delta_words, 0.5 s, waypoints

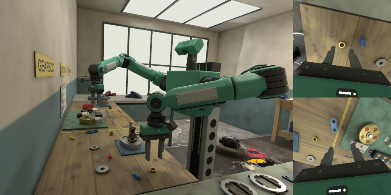R -317 182 1049, 1 100 0, -79 0 61, 50. L 43 296 594, 0 100 0, -93 0 -36, 40. Base. Camera 360, 1 12 99, 100 -5 0

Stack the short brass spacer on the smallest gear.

R left 58 down 7 away 52 cw 8 L right 0 B500500500
